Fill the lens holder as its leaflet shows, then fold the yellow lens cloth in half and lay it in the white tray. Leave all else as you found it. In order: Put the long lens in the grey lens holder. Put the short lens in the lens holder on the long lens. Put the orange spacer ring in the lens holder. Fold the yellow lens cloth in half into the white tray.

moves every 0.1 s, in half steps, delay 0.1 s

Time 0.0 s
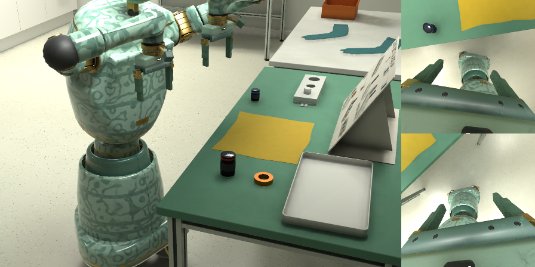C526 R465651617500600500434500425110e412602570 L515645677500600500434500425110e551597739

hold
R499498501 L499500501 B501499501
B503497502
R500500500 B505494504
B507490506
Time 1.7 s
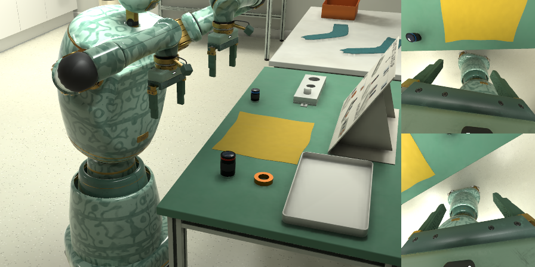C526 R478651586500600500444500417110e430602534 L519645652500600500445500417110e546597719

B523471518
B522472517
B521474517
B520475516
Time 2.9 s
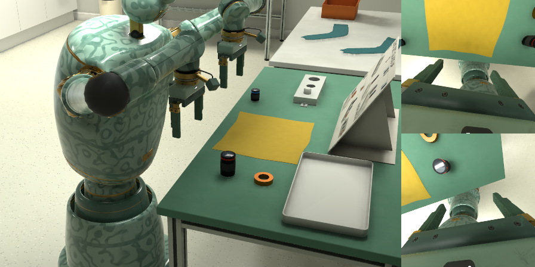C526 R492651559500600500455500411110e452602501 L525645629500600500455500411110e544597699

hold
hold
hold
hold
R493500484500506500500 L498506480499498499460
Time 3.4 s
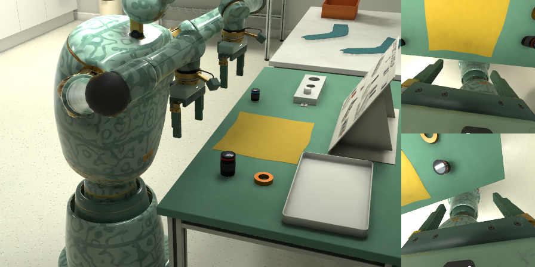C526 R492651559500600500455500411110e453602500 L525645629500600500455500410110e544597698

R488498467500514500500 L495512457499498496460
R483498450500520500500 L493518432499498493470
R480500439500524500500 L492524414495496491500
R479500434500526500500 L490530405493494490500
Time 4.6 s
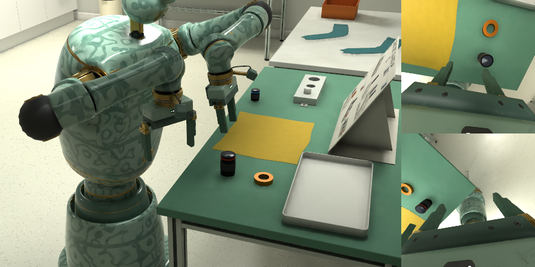C526 R481651524500600500417500444110e419612490 L521660578518598494464501407068e542598645

R490500466499514501500 L497524442e481522451
R495498483499508499500 L498524466496498496500e488516470
L498522486
L500514497
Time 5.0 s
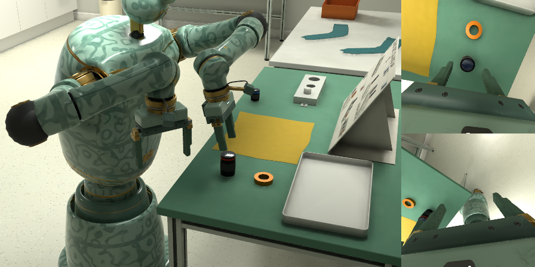C526 R478652516500600500411500454110e413614490 L520666565523597493467501406068e538603634

hold
hold
L499498501
hold
hold
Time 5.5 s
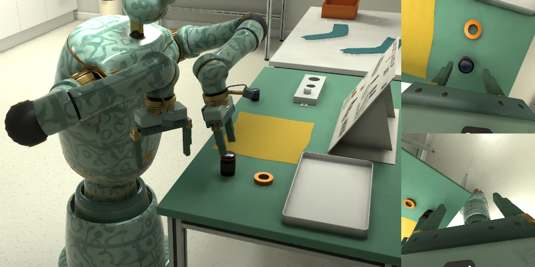C526 R478651516501600500411500454110e413614490 L520668564523597492467500406068e538604633

L503514503
L507530504
L507542504
L503548503
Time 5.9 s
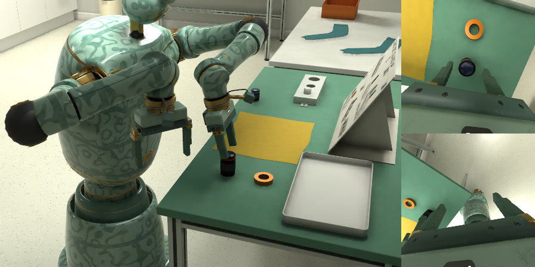C526 R478651516500600500411500454110e413614490 L521672565523597492467500406068e539606633

L499544501
L499532501
L499516501
L499504501
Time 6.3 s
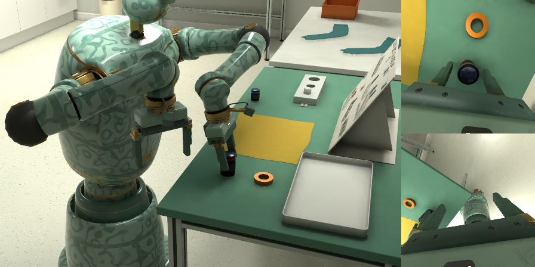C526 R478651516500600500411500454110e413614490 L521681565523597492467500406068e540612632

hold
hold
L500498500500500500460
L500498500500500500460
L499498501500500500460
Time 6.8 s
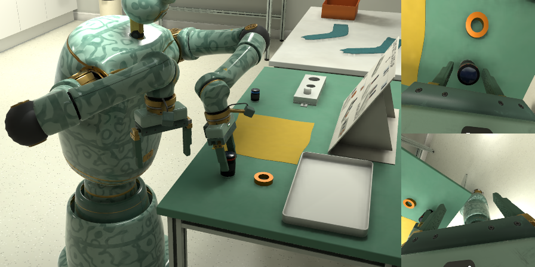C526 R478651516500600500411500454110e413614490 L521681565523597492467500406050e540612632

L499500501500500500460
L499496501
L499478501
L500456503
L508444514
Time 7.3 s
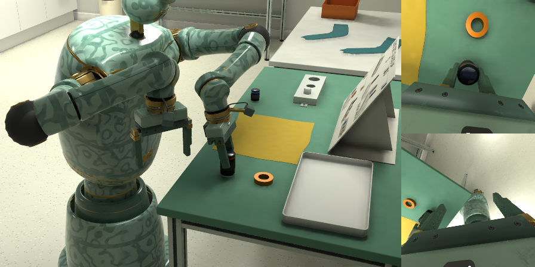C526 R478651516500600500411500454110e413614490 L521680565523597492467500406041e540611633

L515446530
L528462556e527482560
L542482579
L550494590500500500500
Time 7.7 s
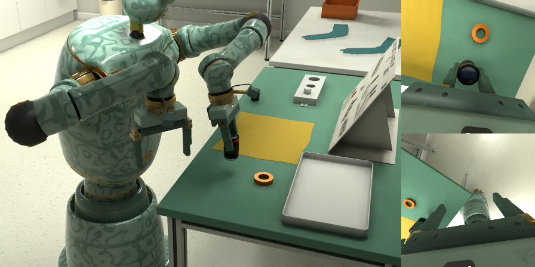C526 R478651515501600500411501454110e413614490 L525669572523597492466500406041e543605641

L551498595
L550498596
L550496596
L551496595
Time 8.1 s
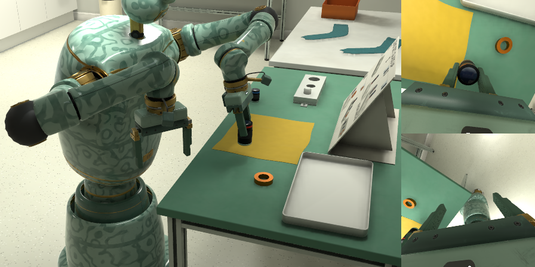C526 R478651516501600500411501454110e413614490 L536668592523597491466499406041e550605663

L553496596e506524613
L551496597e497530613
L550498596e486522610
L551498595
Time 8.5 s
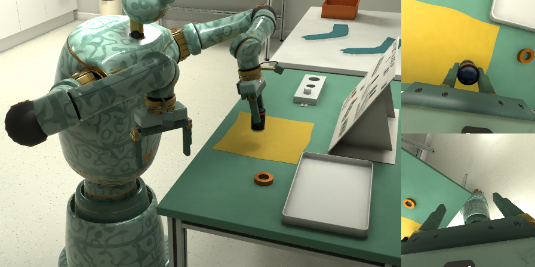C526 R478651516501600500411501454110e413614490 L547668613523597491466499406041e551610688

L551496595
L551496595
L551496597
L550498596499500499500
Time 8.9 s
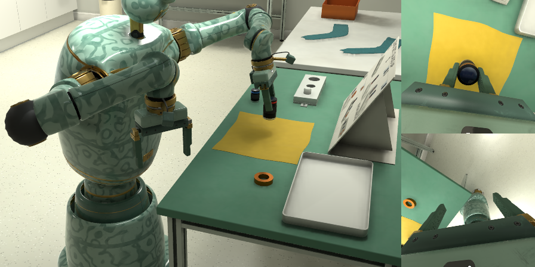C526 R478651516501600500411500454110e413614490 L558667634523597491466500406041e545615710

L551496595
L553496596
L553496596
L551496595
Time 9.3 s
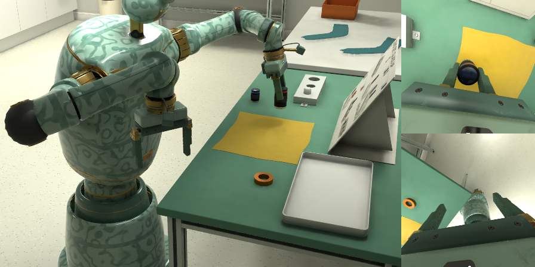C526 R478651516501600500411500454110e413614490 L569667655523597491466499406041e534622728

L551496595
L551496595
L551496595
L551496595
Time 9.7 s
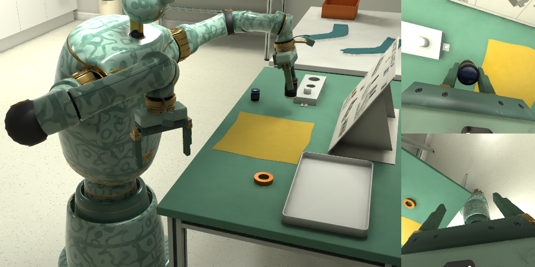C526 R478651516501600500411500454110e413614490 L581666675523597491466499406041e525626737

L551494595
L551496595500500497500
L553496596
L553496596
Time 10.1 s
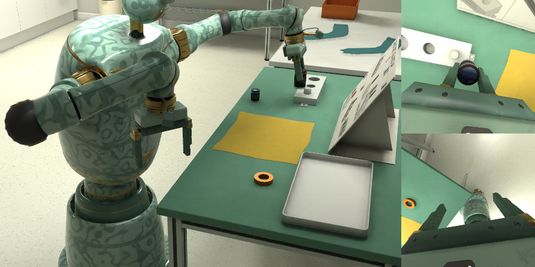C526 R478651516501600500411500454110e413614490 L590666694522597491466499406041e520627740

L553496593
L553494593
L553494593
L549496586
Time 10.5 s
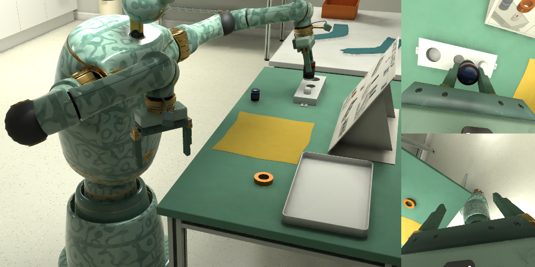C526 R478651516501600500411500454110e413614490 L602665715522597491466499406041e522627739

L545498579e532486475
L535506563
L527512546
L515520524
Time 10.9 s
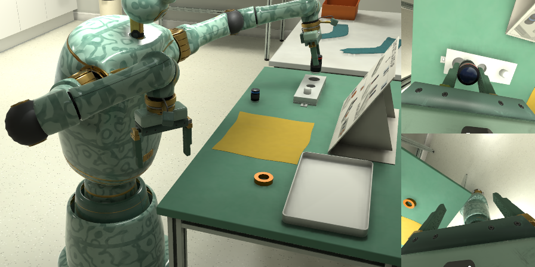C526 R478651516501600500411500454110e413614490 L612666735522597491466499406041e529624733

L505522509
L501514501
hold
L499498499499500499500
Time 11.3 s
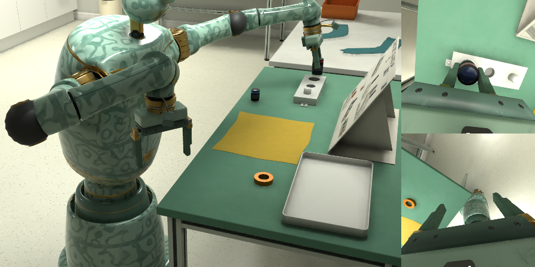C526 R478651516500600500411500454110e413614490 L614670738523597492466500406041e531625731

hold
hold
hold
hold
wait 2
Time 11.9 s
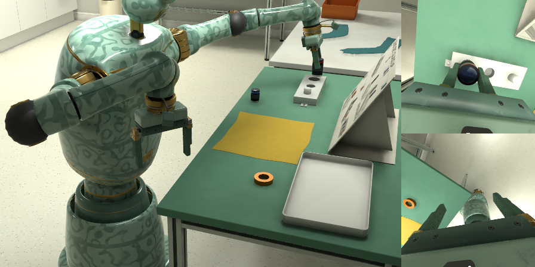C526 R478651516500600500411500454110e413614490 L614670738523597491466500406041e530625732

hold
L493508504503500503500
L486522508507500504500
L488528508
L494528503501500501500
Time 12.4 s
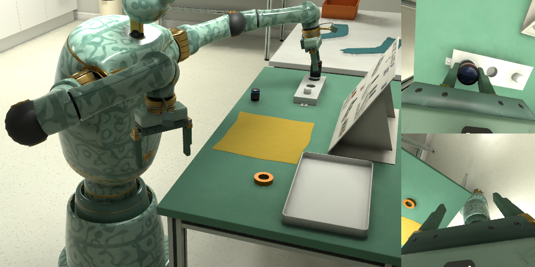C526 R478651516500600500411500454110e413614490 L612674739521597494466502406041e529626733

L497528500
L499526501
L499514501
hold
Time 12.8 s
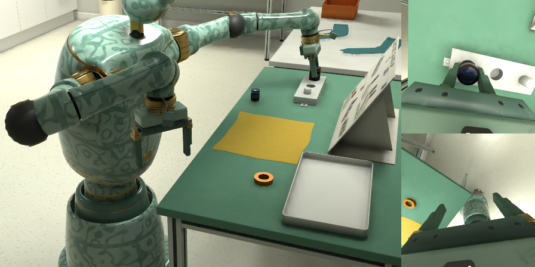C526 R478651516500600500411500454110e413614490 L612680739521598494466502406041e529628733

hold
L499500501500500500527
hold
hold
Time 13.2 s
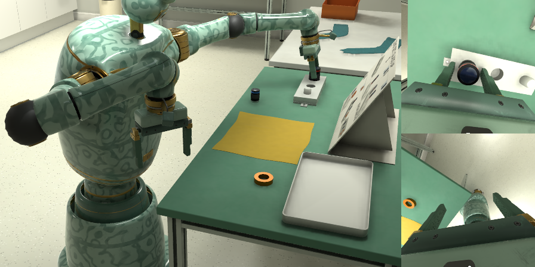C526 R478651516500600500411500454110e413614490 L612680739521598494466502406068e529628733

hold
L500494500
L500478500
L499458499
L490442496
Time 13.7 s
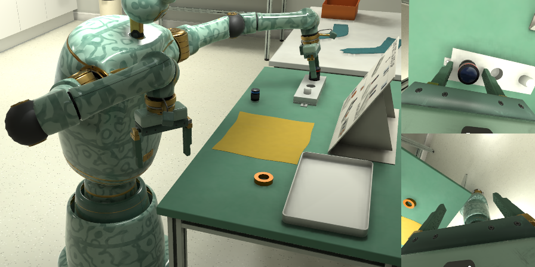C526 R478651516500600500411500454110e413614490 L612678739521598494466502406068e529627733

L480436488500500503500
L458454476501500504500
L436478462503500506500
L418496454503500509500
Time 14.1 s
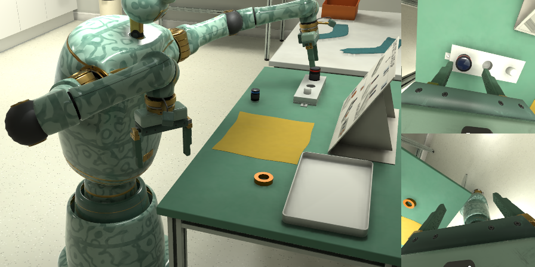C526 R478651516500600500411500454110e413614490 L608666736520598495466502406068e526626736

L411504447503500511500
L408506444501500513500
L408508444500500511500
L408508444501502510500e461516520
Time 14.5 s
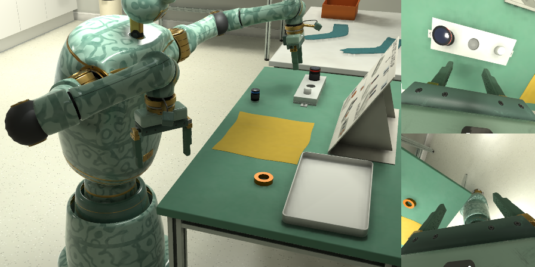C526 R478651516500600500411500454110e413614490 L590666725514599497467502406068e514629744

L408508444503502511500e467516518
L408508444501500513500e470512512
L408508444501500513500
L412508448501500513500
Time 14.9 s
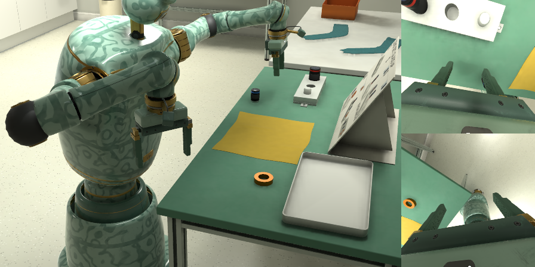C526 R478651516500600500411500454110e413614490 L570668713508600499466502406068e505632748

L419508453501500510500
L434508460500500508500
L448510469500500508500
L468518481
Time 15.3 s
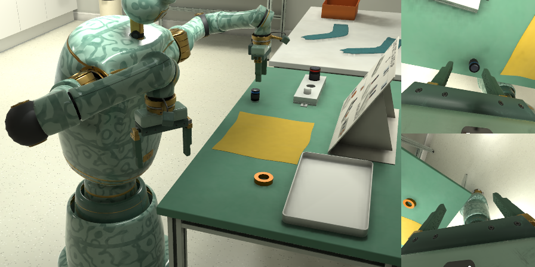C526 R478651516500600500411500454110e413614490 L555669703503600500466501406068e500631749

L486522491e499512501
L496514498e497510500
hold
hold
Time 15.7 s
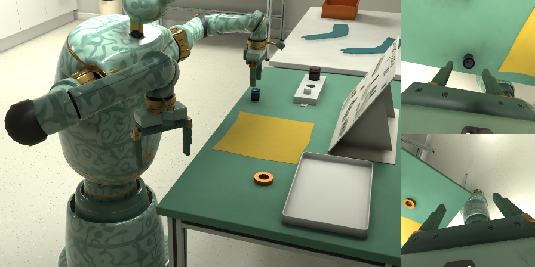C526 R478651516501600500411500454110e413614490 L550673700501600500466500406068e499632750

hold
hold
hold
hold
